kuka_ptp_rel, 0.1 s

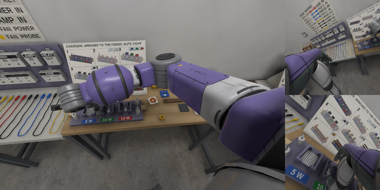R joints 97 17 -92 99 39 -103 106, 510 -32 69, -5 -9 -100, 88 -48 0, 34, tips 16 13 109, 15 81 110, 6 43 73, -10 41 64. L joints 125 116 -46 138 112 -94 27, 240 360 377, 0 0 -100, -100 0 0, 96, tips 15 12 123, 21 -106 124, 4 -106 125, -13 -107 122. Torso joints 442. Base. Head -32 49. Camera 148 -41 503, 56 -35 -75, -53 -85 0

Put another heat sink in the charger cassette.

R: PTP_REL {A1 -0.94, A2 4.19, A3 0.14, A4 5.19, A5 -0.46, A6 -0.58, A7 1.16}
R: GRIP(33.5)
L: PTP_REL {A1 -0.01, A2 -0.06, A3 0.10, A4 0.06, A5 0.03, A6 -0.04, A7 0.11}
